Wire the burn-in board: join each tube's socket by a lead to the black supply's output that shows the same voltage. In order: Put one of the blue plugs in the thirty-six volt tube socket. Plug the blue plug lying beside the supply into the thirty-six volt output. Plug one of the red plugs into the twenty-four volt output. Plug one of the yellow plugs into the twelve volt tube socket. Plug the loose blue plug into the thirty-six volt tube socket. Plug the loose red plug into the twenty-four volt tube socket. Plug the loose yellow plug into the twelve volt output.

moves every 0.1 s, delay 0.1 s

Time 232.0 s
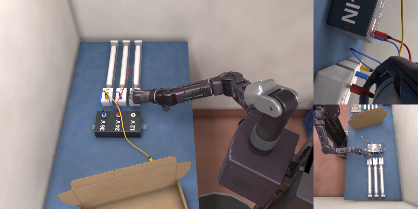C554 R468784473453544576413491451001t513529590i515547592m505537553r491536547l482535543e573748456

Rt503515491i503486491
Rt504517490i504484490
hold
R500502499499500502500t505523485i505479484
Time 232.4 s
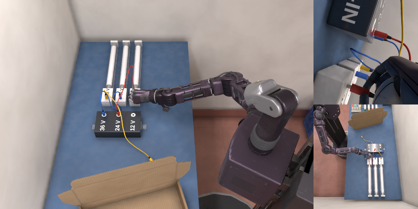C554 R468784473453544576413491451001t513529590i515547592m505537553r491536547l482535543e573748456

R500504499498500504500t505524483i506478482e503506497
R501505499498500504500t505525482i506477481
R500506499
R500507499499500501500
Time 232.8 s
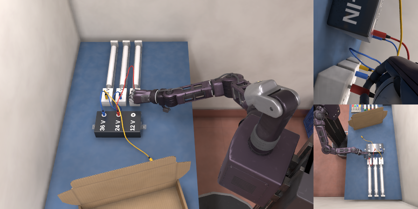C554 R469785473451544576414486452000t513530590i515547592m505537553r491536547l482535543e574750455

R499508499
R500508499
R500507500
hold
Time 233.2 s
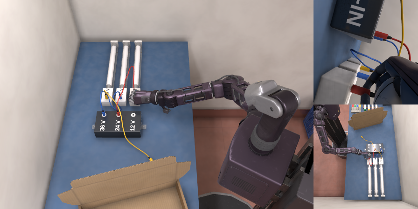C554 R469786473451544575414485452000t512530590i515548592m505537553r491536547l482535543e574751454

hold
hold
R500501499t506521486i505479484
R500500499500500500500t502510495i502490494
R500499499t500499500i500501500
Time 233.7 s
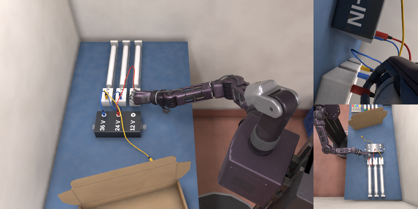C554 R469786473451544575414485452000t512530590i515547592m505537553r491536547l482535543e574751454

R500499499
R502496495t500497500i500503500
R505491490500500500500t500496500i499504500
R508481483496498498500t501494499i499507499m500499504r500500503l500499503
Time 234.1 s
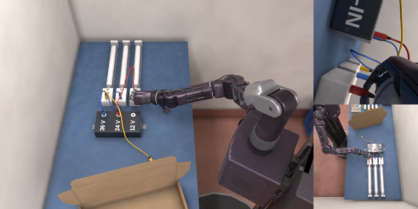C554 R469785472451544575414485452005t512526590i515551592m505537553r491536547l482535543e575750455

R510471478492497495500t502497500i499505499m500498506r500499503
R509456475487494490500m500499507r500498506l500498505
R507444475482493486500m500500505r500499504l500500503
R505435476480492484500t501500500m500501504r500500503l500500502
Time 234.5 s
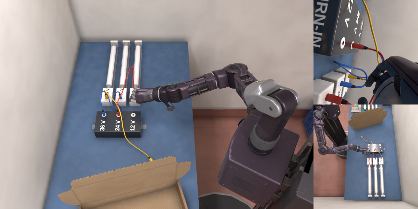C554 R473770463452560564415487448010t513523590i514556591m505536560r492534553l481533548e577734463

R505432475479492483500r500500502l501500501
R505437470479492483500
R505443463478492483500l500500501
R506462451479492482500r500500501l500500501
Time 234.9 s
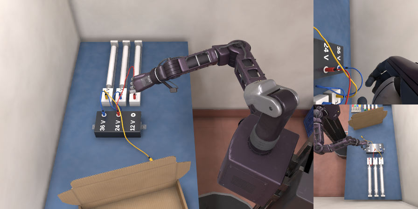C554 R475747451463584539418490443011t514523590i514556591m505536562r492534554l482533549e573714468

R507479442480492482500
R508494436480492482500e474492495
R508505437480493482500e472497493
R507522447481493481500
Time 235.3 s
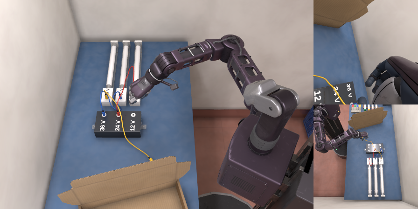C554 R479743427482598511423493437011t514523590i514556591m505536562r492534555l482533550e563709466

R504540459481493480500
R502556471481493480500
R501565477482494480500
R501569479483495480500
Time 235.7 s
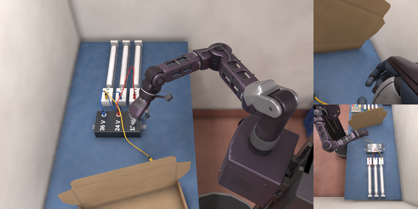C554 R481763413509599486427497431011t514523590i514556591m505536562r492534555l482533550e553720462

R501569480484495481500
R502565481485495482500e478540473
R504559483487496484500e480535472
R505543487492498490500
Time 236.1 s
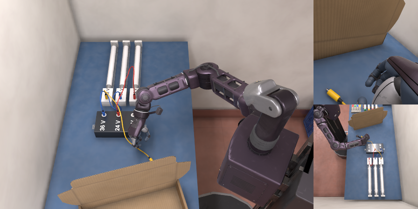C554 R482788406534588467432499427011t514523590i514556591m505536562r492534555l482533550e544736452

R505527492496499495500
R503512496
R501504498
hold
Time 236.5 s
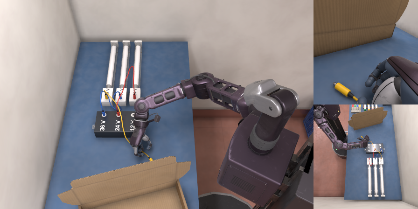C554 R484795404539585464432499426011t514523590i514556591m505536562r492534555l482533550e543741448

hold
hold
R505503494500498500500
R510507489500496500500
R514512485501495500500
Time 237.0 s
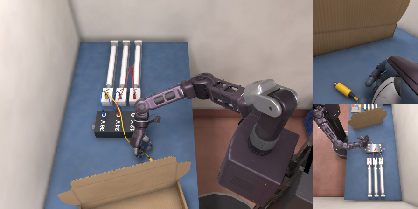C554 R485797402540585465434500425011t514523590i514556591m505536562r492534555l482533550e544742448

R514514485501496500500
R511514489500497500500
R506511493
R502506497
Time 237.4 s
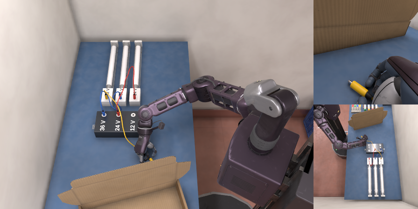C554 R489802398541585467437500422011t514523590i514556591m505536562r492534555l482533550e545745447

hold
hold
Rt500504501i501496501
hold
Ri500495500
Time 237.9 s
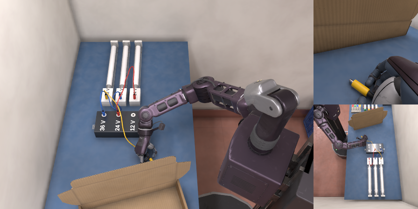C554 R489802398541585467437500422008t515524591i515554592m505537562r492534555l482533550e545745447

R501502499i500495500
Rt499503500i500495500
Rt499498500i500495500
Ri501495500
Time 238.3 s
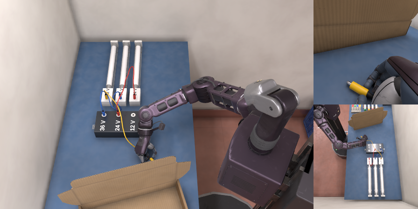C554 R489802398541585467437500422005t515525591i515549592m505537562r492534555l482533550e545745447

Rt500502499i501497499
Rt500510496i501493495m500500498r500500498l501500499
Rt501516493i502488491m500500497l501500498
Rt501517492i503486491r500500498
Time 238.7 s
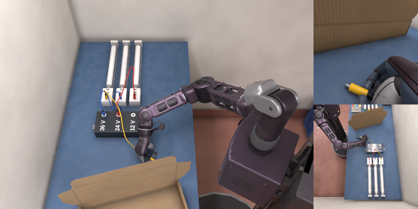C554 R490802398541585467437500422002t515527589i516546590m505537560r492534554l482533549e545745447

Rm500500497r500500498l500500498
Rr500500498l500500498
Rt502517492i503485491m500500497r500500498
Rr500500498l500500498
